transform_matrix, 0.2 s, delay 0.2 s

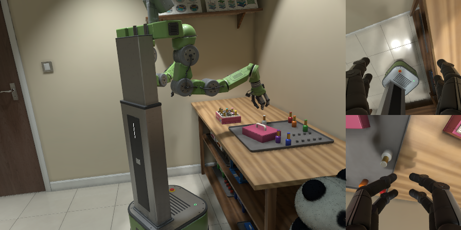R 584 -334 126, 33 -6 -94, 22 98 2, 23, tips 19 -20 147, 18 19 147, -18 19 146, -18 -19 147. L 474 342 147, 0 0 -100, 62 -79 0, 126, tips 18 74 147, 18 -74 147, -18 -74 147, -18 74 147. Base. Camera -867 -1296 581, 58 77 -27, 78 -62 -8
right matrix: -0.917 0.218 0.333 0.584 0.210 0.976 -0.060 -0.334 -0.338 0.015 -0.941 0.126; gripper: 0.023; thumb: 0.019 -0.020 0.147; index: 0.018 0.019 0.147; middle: -0.018 0.019 0.146; ring: -0.018 -0.019 0.147
left matrix: 0.785 0.619 0.002 0.474 0.619 -0.785 0.000 0.342 0.001 0.001 -1.000 0.147; gripper: 0.126; thumb: 0.018 0.074 0.147; index: 0.018 -0.074 0.147; middle: -0.018 -0.074 0.147; ring: -0.018 0.074 0.147
base: 0.000 0.000 0.000

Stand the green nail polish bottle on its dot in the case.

right matrix: -0.880 0.348 0.325 0.600 0.328 0.938 -0.115 -0.433 -0.344 0.005 -0.939 0.125; index: 0.018 0.020 0.147; ring: -0.018 -0.019 0.146
left matrix: 0.785 0.619 0.001 0.474 0.619 -0.785 0.001 0.342 0.001 0.000 -1.000 0.147
